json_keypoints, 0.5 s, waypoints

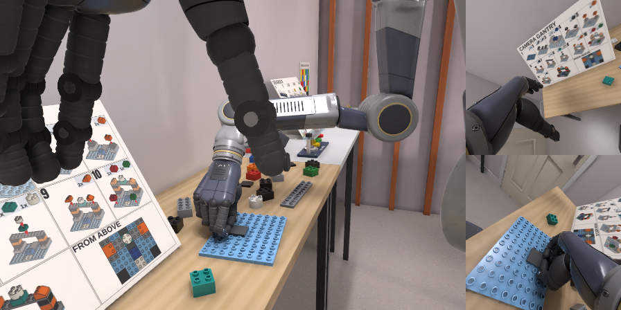R 406 -49 3, 2 1 -100, 13 99 1, 0, tips 18 37 101, 20 56 102, 6 43 71, -10 40 63, -21 39 57. L 347 311 260, 0 0 -100, -100 0 0, 96, tips 15 12 123, 21 -106 124, 4 -106 125, -13 -107 122, -28 -104 102. Base. Camera 276 452 296, 21 -94 -26, -98 -20 -5
{"right": {"points": [403.7, -50.6, 122.8, 404.2, -59.0, 2.7, 406.9, -39.2, 3.0], "thumb": [17.6, 36.8, 101.0], "index": [19.7, 55.6, 101.7], "middle": [6.2, 43.4, 71.5], "ring": [-10.1, 39.9, 63.4], "little": [-21.3, 39.3, 56.8]}, "left": {"points": [347.1, 311.7, 379.7, 289.1, 311.5, 259.7, 405.1, 311.5, 259.7], "thumb": [15.0, 12.0, 123.1], "index": [21.1, -105.7, 124.2], "middle": [4.0, -106.2, 125.3], "ring": [-12.6, -106.9, 121.5], "little": [-28.2, -104.4, 102.2]}, "base": [0.0, 0.0, 0.000]}

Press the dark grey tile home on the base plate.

{"right": {"points": [401.5, -53.2, 102.3, 400.4, -63.5, -17.7, 403.0, -43.6, -17.7], "thumb": [17.6, 36.3, 104.9], "index": [18.9, 54.9, 105.6], "middle": [6.3, 43.4, 66.2], "ring": [-10.0, 39.9, 58.7], "little": [-21.0, 40.4, 52.4]}, "left": {"points": [348.3, 311.5, 379.6, 290.2, 311.5, 259.7, 406.2, 311.4, 259.6]}, "base": [0.1, 0.1, 0.000]}
